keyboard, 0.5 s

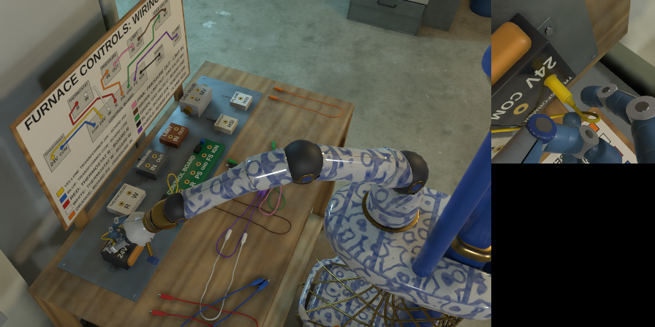R -346 1139 658, -76 66 0, -65 -75 -5, 26, tips 0 29 101, 15 8 146, -15 7 146. Base. Camera 2071, 1 77 63, 100 -1 0

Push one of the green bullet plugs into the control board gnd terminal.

> d8 r6 w1 x2 middle 1 0 1
